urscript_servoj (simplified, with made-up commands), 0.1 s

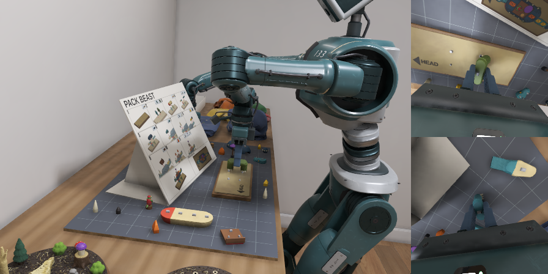R joints 84 35 -103 76 -91 73 -10, 542 -215 37, 0 1 -100, 78 -63 0, 18. L joints 93 18 -112 117 -98 70 100, 324 29 61, 1 0 -100, 1 -100 0, 20. Torso joints 412. Base. Camera 284 1174 461, 12 -95 -28, -99 -15 7
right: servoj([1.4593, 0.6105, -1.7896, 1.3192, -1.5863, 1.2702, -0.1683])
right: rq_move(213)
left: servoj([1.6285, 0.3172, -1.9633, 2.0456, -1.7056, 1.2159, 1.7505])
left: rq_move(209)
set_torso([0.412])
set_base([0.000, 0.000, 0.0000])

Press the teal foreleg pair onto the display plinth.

right: rq_move(255)
left: servoj([1.6220, 0.3153, -1.9674, 2.0417, -1.7129, 1.2131, 1.7599])
left: rq_move(254)
